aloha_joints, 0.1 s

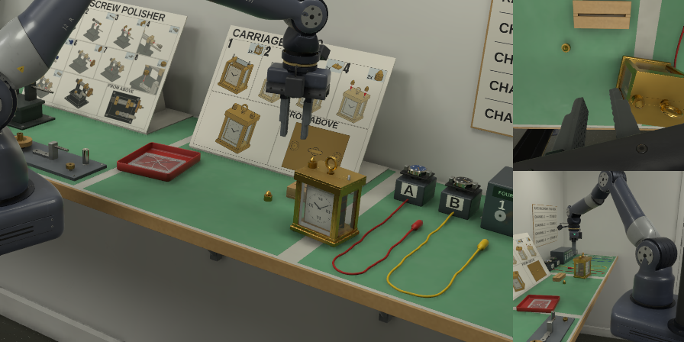R joints 26 47 60 0 72 122, 561 -249 174, 0 0 -100, 53 -85 0, 28. Torso joints 587. Camera -561 -1279 697, 66 66 -37, 72 -69 6
[0.461, 0.829, 1.054, -0.001, 1.261, 2.123, 0.25, 0.587]

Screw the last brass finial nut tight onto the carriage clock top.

[0.419, 0.829, 1.088, -0.003, 1.227, 1.757, 0.25, 0.587]
